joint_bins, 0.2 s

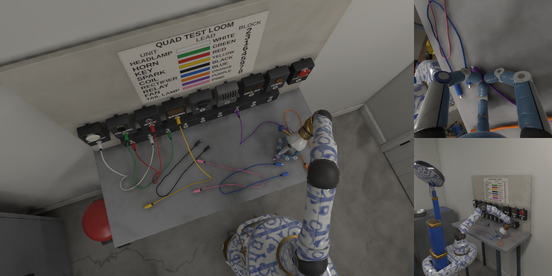R joints 13 44 -22 89 38 87 23, 468 -92 8, -21 60 -77, 24 -73 -64, 8, tips 0 -13 133, 10 5 133, -10 6 133. Torso joints 477. Base. Camera 256 315 1225, 30 -10 -95, -31 -95 0

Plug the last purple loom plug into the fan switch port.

128 126 128 128 128 129 129 8 128 127 128 126 127 128 128 128 128 128 128 128 128
